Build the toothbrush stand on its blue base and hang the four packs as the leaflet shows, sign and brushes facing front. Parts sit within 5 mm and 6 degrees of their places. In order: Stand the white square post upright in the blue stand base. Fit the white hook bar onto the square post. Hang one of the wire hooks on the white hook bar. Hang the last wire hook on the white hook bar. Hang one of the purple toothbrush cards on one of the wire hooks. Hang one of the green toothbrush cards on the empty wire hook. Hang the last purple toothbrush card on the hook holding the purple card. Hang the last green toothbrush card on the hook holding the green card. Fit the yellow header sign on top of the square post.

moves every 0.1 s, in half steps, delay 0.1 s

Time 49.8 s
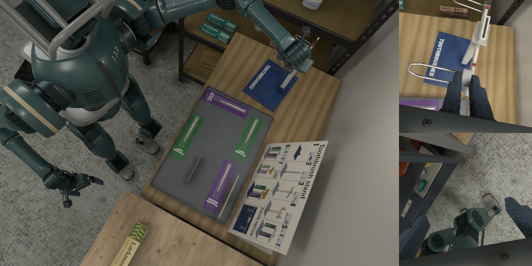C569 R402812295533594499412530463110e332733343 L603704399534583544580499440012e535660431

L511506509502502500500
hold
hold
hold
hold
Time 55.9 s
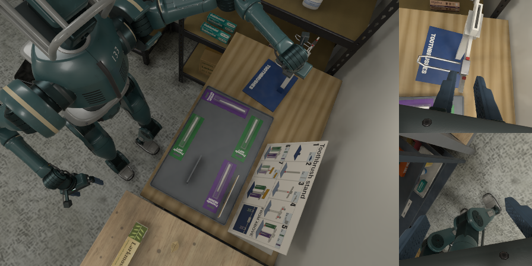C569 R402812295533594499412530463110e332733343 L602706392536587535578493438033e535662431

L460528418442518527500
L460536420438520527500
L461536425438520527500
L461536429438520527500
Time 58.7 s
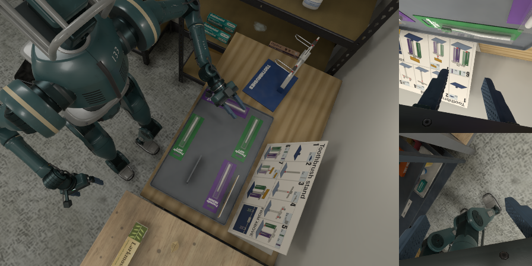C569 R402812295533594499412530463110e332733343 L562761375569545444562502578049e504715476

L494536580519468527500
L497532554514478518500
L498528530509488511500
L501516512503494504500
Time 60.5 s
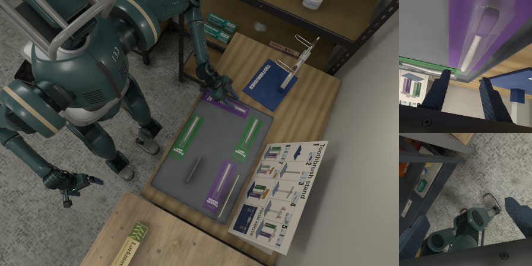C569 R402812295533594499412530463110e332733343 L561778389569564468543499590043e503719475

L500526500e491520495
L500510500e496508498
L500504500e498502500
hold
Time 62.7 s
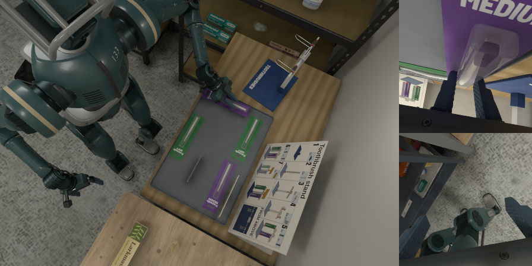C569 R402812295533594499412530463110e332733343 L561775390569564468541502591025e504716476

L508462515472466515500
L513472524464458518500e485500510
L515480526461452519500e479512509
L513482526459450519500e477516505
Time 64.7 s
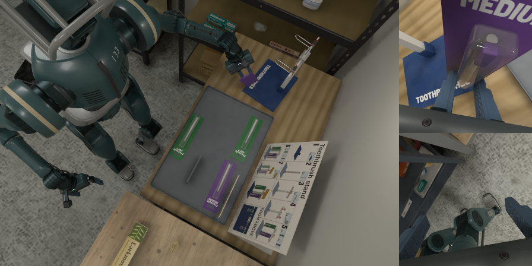C569 R402812295533594499412530463110e332733343 L575757413556578471420542457025e486740467

L520486519457460525500
L522486517457460523500
L521488513463464520500
L521490507470470516500
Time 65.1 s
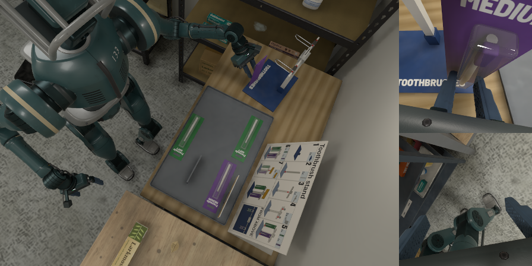C569 R402812295533594499412530463110e332733343 L580754416552577463432511427025e488744461

L523492497480482512500
L521496491491492505500
L513498492
L504500497500498500500
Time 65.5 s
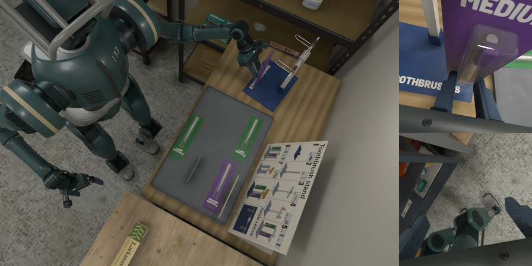C569 R402812295533594499412530463110e332733343 L584753415551576460439500421025e492744458

hold
hold
L511502493
L522504487
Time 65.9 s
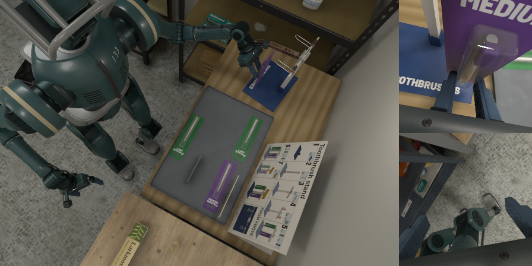C569 R402812295533594499412530463110e332733343 L585753414551576461439500421025e492744458

L526502483500500498500
L527502481
L525504481498500498500
L525506481
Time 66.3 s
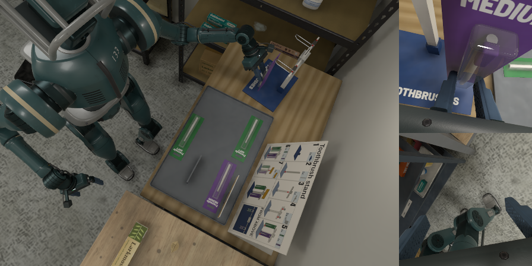C569 R402812295533594499412530463110e332733343 L590754410552576460439500421025e497743455

L527506481498500498500
L527502481
L525500479498498498500
L525500481
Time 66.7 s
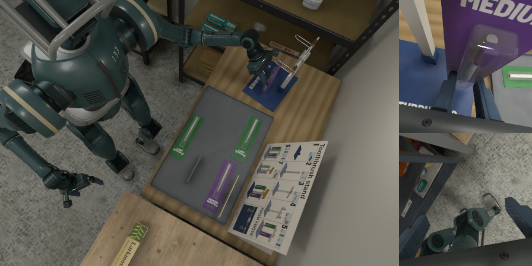C569 R402812295533594499412530463110e332733343 L596755406553575460440500420025e501743451

L522502483
L520502486
L513502492
L504504497
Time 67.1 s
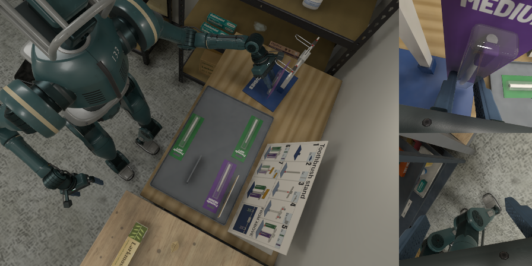C569 R402812295533594499412530463110e332733343 L600756403553574460440500420025e505742449

L500502500
hold
hold
hold
hold
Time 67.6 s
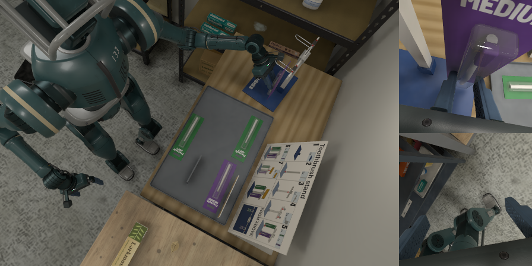C569 R402812295533594499412530463110e332733343 L600756403554574460440500420025e504742449

L498500500
L498500502
L498500502
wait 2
L500502500500502500515
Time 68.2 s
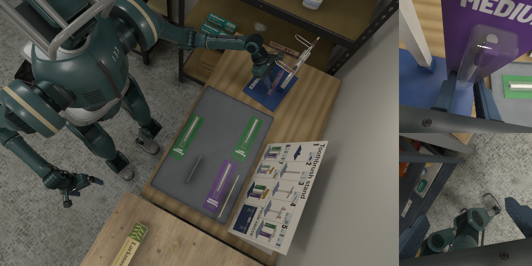C569 R402812295533594499412530463110e332733343 L599756403554574460440500420025e504742449

hold
L500500500
hold
L498500502
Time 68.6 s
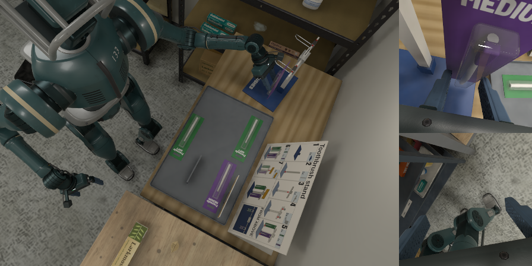C569 R402812295533594499412530463110e332733343 L599756403553574459439500421040e504742449

L485500510
L469502520502500500500e472512513
L455508523508504497500
L447514518521510495510
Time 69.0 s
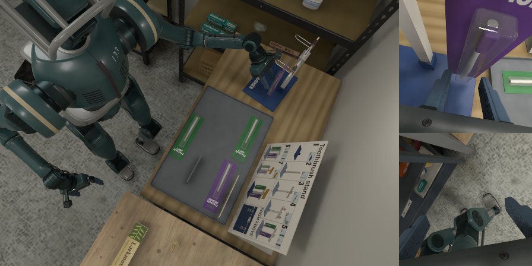C569 R402812295533594499412530463110e332733343 L595756406553575460439501421040e499744452

L450524494537520491500
L460528467552526490500
L468530450560528491500
L475524444561526494500
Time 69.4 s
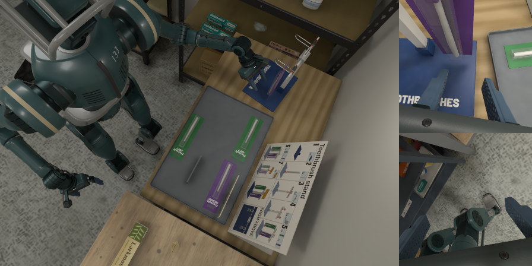C569 R402812295533594499412530463110e332733343 L585761403554581475429528435050e498742456

L479520445561526499500
L483516445560524503500
L487514446562524508500
L489512444561522512500
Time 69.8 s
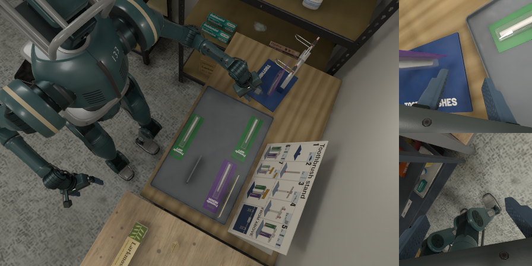C569 R402812295533594499412530463110e332733343 L581765392552585504420551468050e511738445

L489510442560522518500
L491508440558524521500
L495504441556526523500
L497502441555526527500
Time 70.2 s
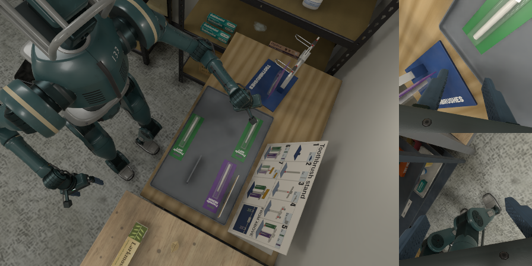C569 R402812295533594499412530463110e332733343 L579767379544583534411545505050e521734423

L498500437553526531500
L500500437548528532500
L503502444539526529500
L504504454529522526500
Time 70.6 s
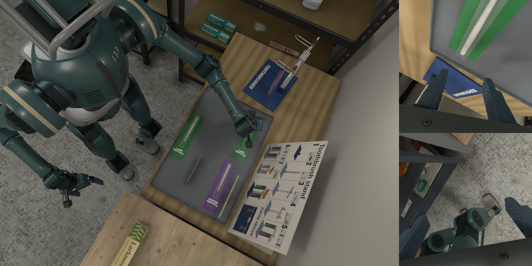C569 R402812295533594499412530463110e332733343 L579767366536575556408517536050e524726399

L504510468520516519500
L502516482513510512500
L501512492
L500504498
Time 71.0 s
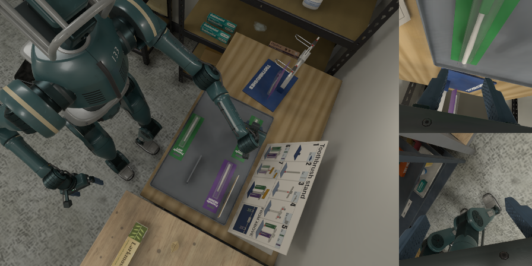C569 R402812295533594499412530463110e332733343 L580769360533570563411500546050e522722389

hold
L500502500
hold
L500502500500500500497
L503512504
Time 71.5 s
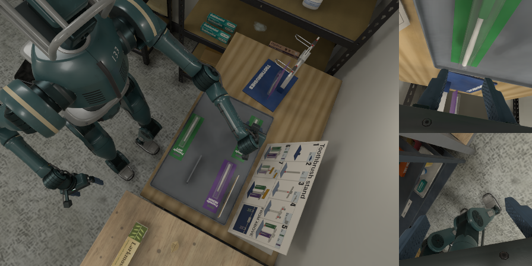C569 R402812295533594499412530463110e332733343 L580770360533571563411500546050e522722389

L507526509502500500497
L507542511
L505550509500500500497
L503542506
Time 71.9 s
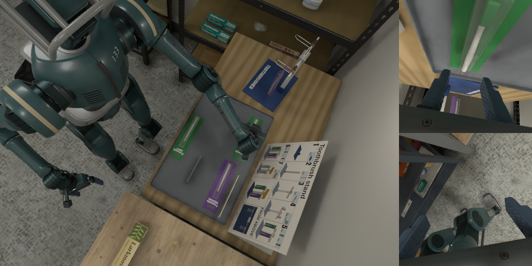C569 R402812295533594499412530463110e332733343 L581776362533570563411499546042e521723387

L502526502500500500497
L500512498
hold
hold
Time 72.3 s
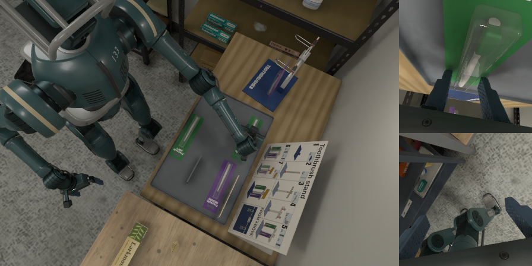C569 R402812295533594499412530463110e332733343 L581781362532570564411499546039e519723385

L500500500500500500497
hold
L500500500500500500497
hold
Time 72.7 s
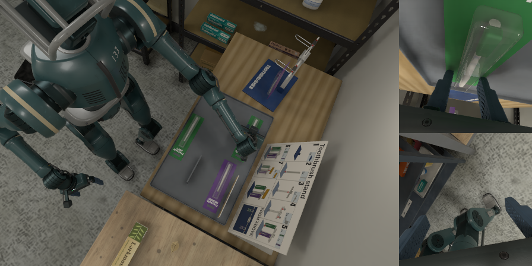C569 R402812295533594499412530463110e332733343 L581781363532570564411499546033e519723385

L500500500500500500497
hold
L500500500500500500497
hold
